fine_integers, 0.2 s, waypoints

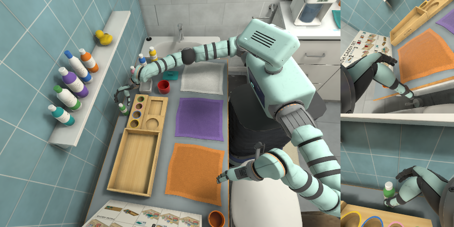R 842 -118 895, 34 57 -75, 86 -52 0, 62, tips 13 2 105, 18 77 105, 3 77 105. L 415 377 943, 0 0 -100, -100 0 0, 81, tips 13 10 103, 18 -89 104, 3 -89 105. Base. Camera 588 478 1693, 1 -50 -86, -98 18 -11
84162,-11757,89550,-23092,-13065,-8773,6153,1279,238,10464,1774,7653,10498,348,7650,10523,41503,37746,94256,22185,-22204,2,8060,1267,1033,10331,1783,-8901,10427,342,-8950,10526,0,0,0

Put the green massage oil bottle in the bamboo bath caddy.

84515,-11148,88174,-23109,-12978,-8828,6166,1293,264,10439,1770,7741,10547,347,7667,10524,41487,37727,94267,22193,-22213,2,8060,1267,1033,10331,1784,-8901,10427,342,-8950,10526,84,-7,10
